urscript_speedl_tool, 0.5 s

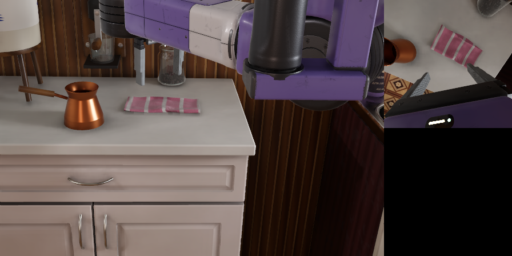R -72 430 1226, -2 100 6, 75 -2 67, 110. Camera 1411, 1 43 90, 100 -3 0

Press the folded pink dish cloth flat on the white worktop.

speedl(in_tool([-0.003, -0.012, -0.004, 0.00, 0.00, 0.00]), a=5)
rq_move(1)
